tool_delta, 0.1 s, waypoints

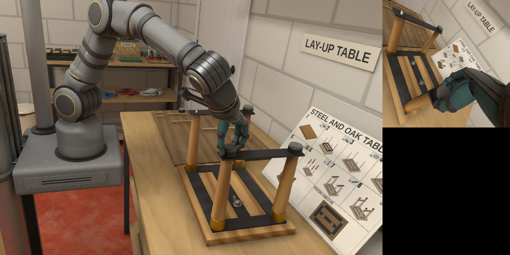R 117 310 603, -1 100 -1, 78 2 62, 33, tips 13 16 105, 20 61 106, 6 61 106. Base. Camera 571, 4 40 92, 100 -9 0

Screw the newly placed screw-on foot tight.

R501499501498500466495t500503500i500499499m500499499 B500500500
